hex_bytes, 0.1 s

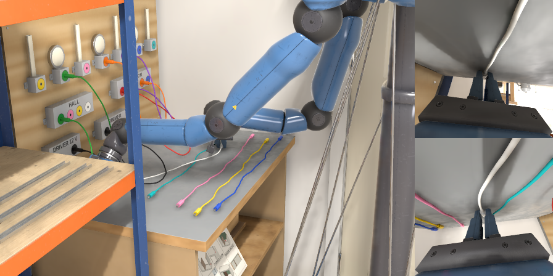R 38 672 1932, 10 71 70, -99 0 14, 11. L -351 672 1478, -45 70 -55, 78 0 -63, 11. Base. Camera 690, -1 32 95, 100 2 0

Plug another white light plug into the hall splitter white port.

7E38077DE800800800FFF7CE8047C6800800800FFE800800800
